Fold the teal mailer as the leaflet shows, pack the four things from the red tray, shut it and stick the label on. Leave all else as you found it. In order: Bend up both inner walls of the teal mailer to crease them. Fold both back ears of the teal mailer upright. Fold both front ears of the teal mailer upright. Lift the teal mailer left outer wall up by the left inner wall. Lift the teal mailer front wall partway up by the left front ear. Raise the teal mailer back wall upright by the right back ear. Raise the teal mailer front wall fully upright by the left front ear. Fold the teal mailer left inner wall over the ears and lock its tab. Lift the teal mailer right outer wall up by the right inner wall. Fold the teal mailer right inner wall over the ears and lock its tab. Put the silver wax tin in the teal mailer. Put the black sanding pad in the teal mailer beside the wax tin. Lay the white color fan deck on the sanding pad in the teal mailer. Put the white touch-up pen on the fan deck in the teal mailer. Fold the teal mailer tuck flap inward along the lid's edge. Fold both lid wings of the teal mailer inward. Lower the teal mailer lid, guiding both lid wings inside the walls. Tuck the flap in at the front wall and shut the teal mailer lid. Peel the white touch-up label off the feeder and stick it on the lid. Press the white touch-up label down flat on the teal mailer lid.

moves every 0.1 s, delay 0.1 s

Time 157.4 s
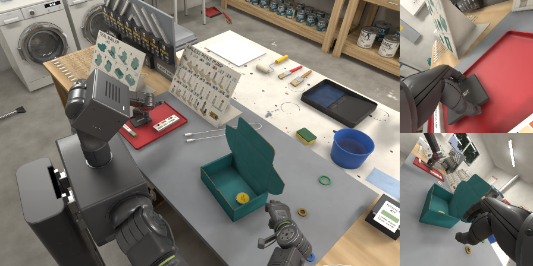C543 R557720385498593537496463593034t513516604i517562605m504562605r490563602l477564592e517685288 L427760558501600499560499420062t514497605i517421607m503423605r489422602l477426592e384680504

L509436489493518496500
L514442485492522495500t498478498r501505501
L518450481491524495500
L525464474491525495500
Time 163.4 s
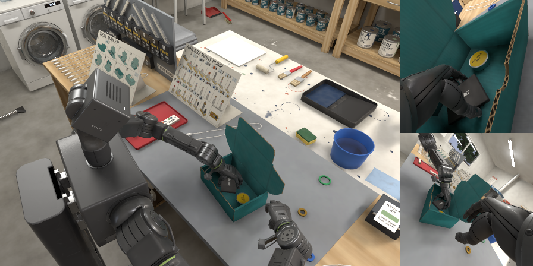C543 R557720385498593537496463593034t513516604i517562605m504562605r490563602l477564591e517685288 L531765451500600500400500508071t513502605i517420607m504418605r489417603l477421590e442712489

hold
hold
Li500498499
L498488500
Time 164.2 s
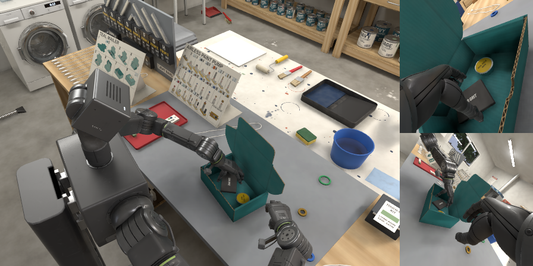C543 R557720385498593537496463593034t513516604i517562605m504562605r490563602l477564592e517685288 L531755451500600500400500508081t513507604i517413605m504415605r489414603l477415587e442709491

L483441518502505504500i500501500e496466522
L474456533503509507500
L466474547504513510500
L462488555504515511500
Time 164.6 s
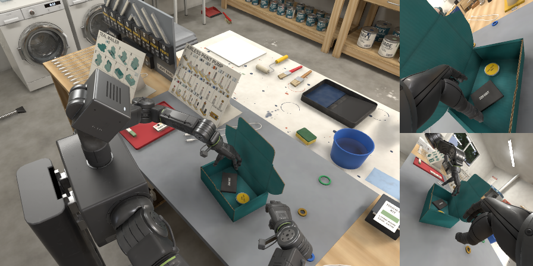C543 R557720385498593537496462593034t513516604i517562605m504562605r490563602l477564592e517685288 L525737457496600503401496513078t513507604i517418606m504415605r489414603l477415587e441700497

L460496559504516511500
L459498560503516509500
L458500560501516508500
L458500559500516506500
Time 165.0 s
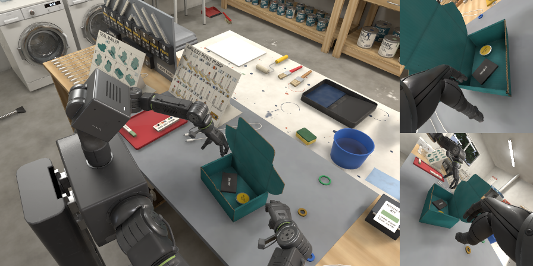C543 R557720385498593537496463593034t513516604i517562605m504562605r490563602l477564592e517685288 L511735478485598509407483532078t513507604i517418606m504415605r489414603l477415587e425691506

L457501559499516504500
L457501559499515501500
L456503559498514499500
L456504558498513497500
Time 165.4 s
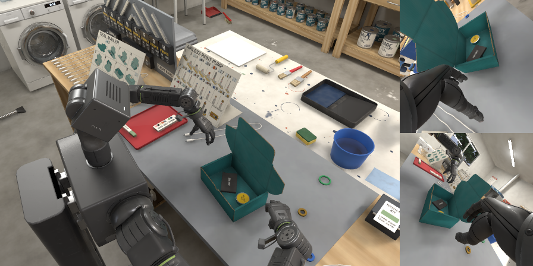C543 R557720385498593537496463593034t513516604i517562605m504562605r490563602l477564592e517685288 L499736494484598510413481546078t513507604i517418606m504415605r489414603l477415587e415687508

L456505558499512495500
L455505557500512493500
L455505557501511492500
L454505556503511490500
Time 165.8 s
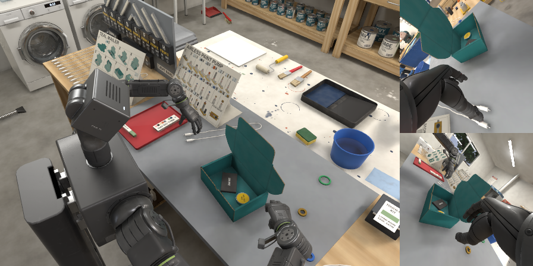C543 R557720385498593537496463593034t513516604i517562605m504562605r490563602l477564592e517685288 L485738513491599510420487558078t513507604i517418606m504415605r489414603l477415587e402684508

L454505557505510489500
L454506556507510488500
L454506556509510487500
L453506555511510486500
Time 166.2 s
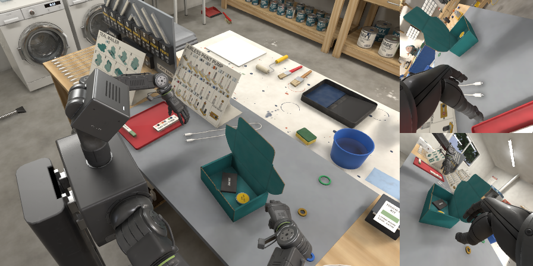C543 R557720385498593537496463593034t513516604i517562605m504562605r490563602l477564592e517685288 L471739532505599515425493566078t513507604i517418606m504415605r489414603l477415587e392680506

L453506555513509485500
L461505546512508487500
L475503529509505492500
L488501513
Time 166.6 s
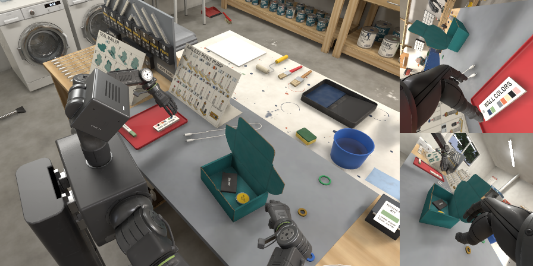C543 R556720385498593537496463593034t513516604i517562605m504562605r490563602l477564592e517685288 L457741549522594525431496573078t513507604i517418606m504415605r489414603l477415587e386677505

hold
hold
hold
hold
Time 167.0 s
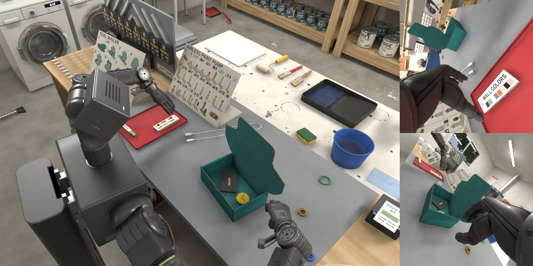C543 R557720385498593537496463593034t513516604i517562605m504562605r490563602l477564592e517685288 L456742551524593528432495573078t513507604i517418606m504415605r489414603l477415587e385677505

hold
L500499498
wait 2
L500499498
hold
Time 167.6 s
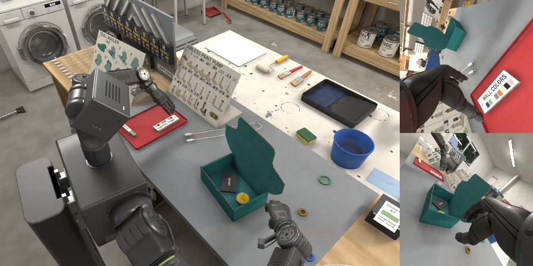C543 R557720385498593537496463593034t513516604i517562605m504562605r490563602l477564592e517685288 L456742550524593528432495573078t513507604i517418606m504415605r489414603l477415587e385677505

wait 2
L500519501496500501500t500497500m500503500r500501499l500499500e513512503
L500538503492500502500t500495500i500499499m500505500r500504499l500503502e526524504
L500554504491500503500t500495500i500499499m500505500r500504500l500506503
L501557503493500503500t500495500m500505500r500505500l500504502
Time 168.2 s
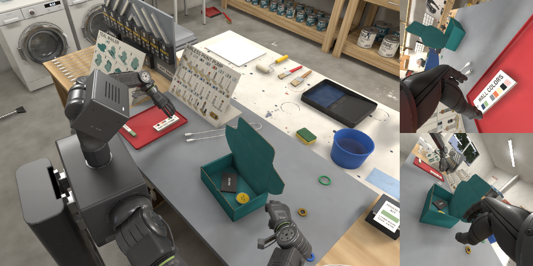C543 R556720385498593537496463593034t513516604i517562605m504562605r490563602l477564592e517685288 L456749551523595523432498574072t513503605i517420607m504418605r489417602l477416588e388680505

L500549501t500497500i501497498m500503500l500503501
L499536499i501497498
L498520498t500496500i500494498m500501500
Lt500485500i500501500m500504500
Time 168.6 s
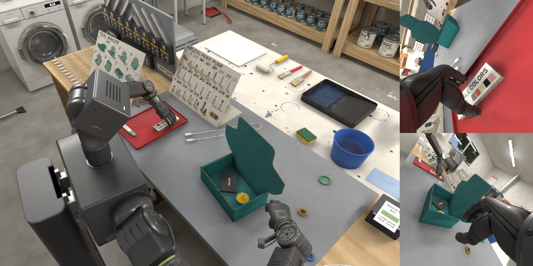C543 R557720385498593537496463593034t513516604i517562605m504562605r490563602l477564592e517685288 L456764551521596518432500574066t513500605i518421607m504422605r489421602l477420590e398690505

L499503499t500501500i500497498m499500500
Li500497498m500499500
Li500495498
hold
